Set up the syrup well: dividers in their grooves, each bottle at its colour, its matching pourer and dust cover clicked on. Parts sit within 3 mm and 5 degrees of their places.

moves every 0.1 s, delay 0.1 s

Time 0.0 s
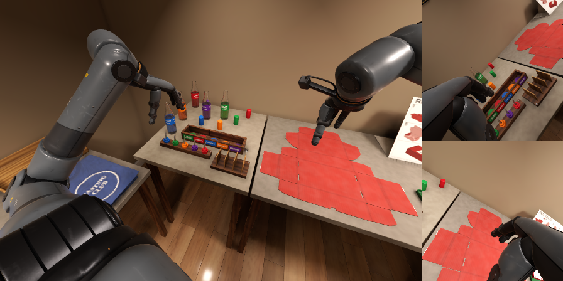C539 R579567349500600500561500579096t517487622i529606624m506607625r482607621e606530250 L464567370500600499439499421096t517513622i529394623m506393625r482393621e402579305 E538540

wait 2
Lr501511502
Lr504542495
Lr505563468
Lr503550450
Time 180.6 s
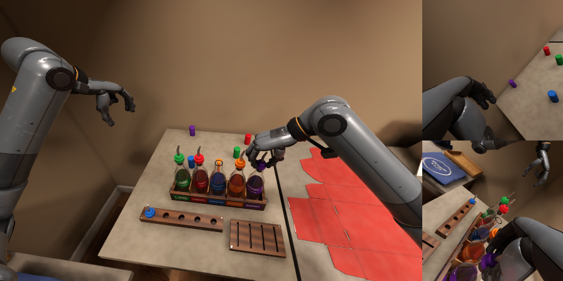C540 R539593337497600506402496519024t515526623i525564625m506567624r486543556e612585268 L428568364502600506464506407064t516494623i527413625m506413625r487460566e389582279 E508541

Rt504528491i499486496m500486495
R500501500t501508498i500496499m500496499
Rt500499500i500501500m500501500
Rt500499500i500501500m500501500
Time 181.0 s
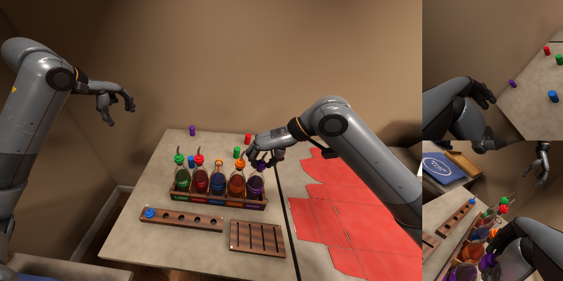C540 R539593337497600506402496519026t515524623i525565625m506567625r486543556e612585268 L428568364502600506464506407064t516494623i527413625m506413625r487460566e389582279 E508541

Rt500499500i500502500m500502500
Rt500499500i500502500m500502500
Rt500495500i501507500m500506500r500499502
Rt501494500i501509500m500506500r500499505
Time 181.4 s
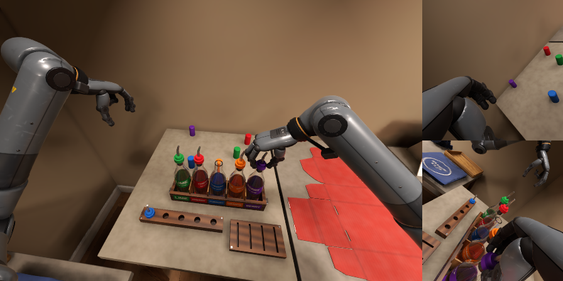C540 R539594337497600505402496519030t515523623i525568625m506570625r486543556e612585267 L428568364502600506463506407064t516494623i527413625m506413625r487460566e389582279 E508541

R500499500t502497500i501506500m500503500r500499505
Ri500501500r500499505
Rt501501500r500499505
Rr500499504
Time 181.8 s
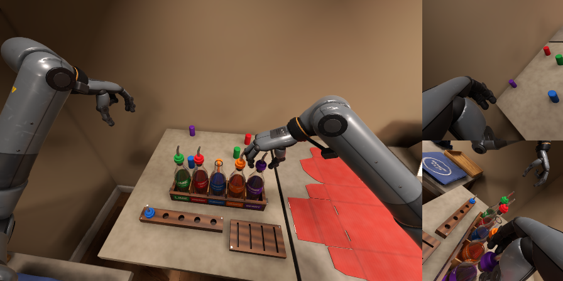C540 R539593337497600505402496519040t517518623i526575625m506574625r487541563e612585267 L428568364502600506463506407064t516494623i527413625m506413625r487460566e389582279 E508541

Rt500501500r500499503
hold
Rr500500501
R500498500
R500489500
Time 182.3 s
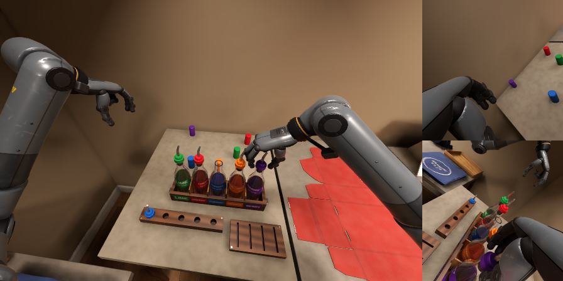C540 R539593337497600506402496519039t517519623i526574625m506574625r487540566e612585267 L428568364502600506463506407064t516494623i527413625m506413625r487460566e389582279 E508541

R500479500
R500472500
R500468500
R497468499500501500500
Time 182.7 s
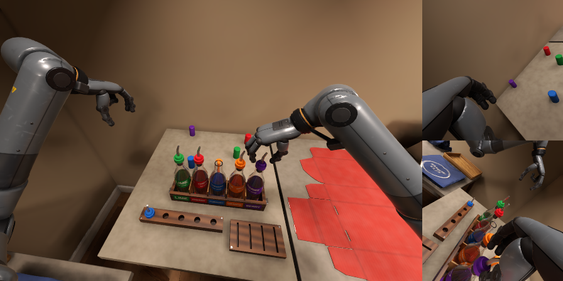C540 R539583337497600506402496519039t517519623i526574625m506574625r487540567e611580272 L428568364502600506463506407064t516494623i527413625m506413625r487460566e389582279 E508541

R491473498
R477483495500502500500
R463493493499503500500
R454503492499504500500
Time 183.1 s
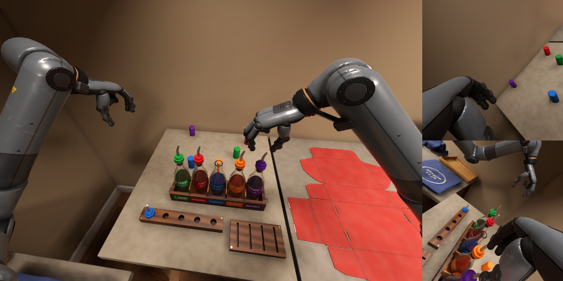C540 R534574335497600506402496521039t517519623i526574625m506574625r487540567e609576277 L428568364502600506463506407064t516494623i527413625m506413625r487460566e389582279 E508541

R450511490500504501500
R449515490500504501500
R449517490500504501500
R450519490500504501500
